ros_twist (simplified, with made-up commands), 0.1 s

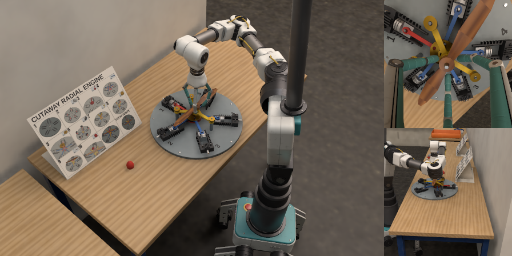R 385 -226 110, 0 0 -100, -88 48 0, 46, tips 0 -29 199, 25 15 200, -25 14 200. Base. Camera 203 957 1346, 11 -64 -76, -99 -16 -1

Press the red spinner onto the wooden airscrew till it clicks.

twist: {linear: {x: 0.004, y: 0.004, z: 0.084}, angular: {x: 0.00, y: 0.00, z: 0.00}}
gripper: {position: 0.045}
thumb: {thumb_x: 0.000, thumb_y: 0.009, thumb_z: 0.000}
index: {index_x: -0.010, index_y: -0.006, index_z: -0.005}
middle: {middle_x: 0.011, middle_y: -0.005, middle_z: 0.000}
cmd_vel: {linear: {x: 0.000, y: 0.000}, angular: {z: 0.00}}
